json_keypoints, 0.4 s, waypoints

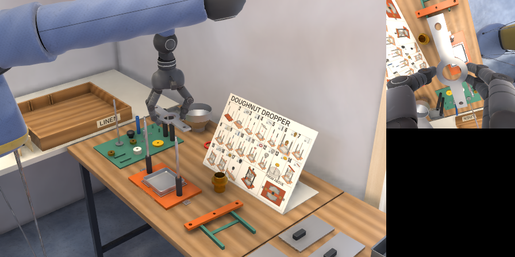R 637 -214 292, 0 -1 -100, -88 47 0, 64, tips 0 -42 176, 15 44 178, -15 44 178. Base. Camera -268 -1366 1036, 58 66 -48, 74 -67 -3
{"arm": {"points": [637.6, -212.9, 411.5, 674.0, -233.9, 291.6, 600.4, -194.4, 291.5], "thumb": [0.0, -41.8, 176.2], "index": [15.2, 44.3, 178.2], "middle": [-15.2, 44.1, 177.8]}, "base": [0.0, 0.0, 0.000]}

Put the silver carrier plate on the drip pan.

{"arm": {"points": [636.3, -192.2, 409.8, 666.7, -206.2, 289.6, 604.0, -178.6, 290.0], "thumb": [0.0, -28.0, 173.5], "index": [15.2, 26.9, 175.3], "middle": [-15.2, 37.2, 177.1]}, "base": [0.0, 0.0, 0.001]}
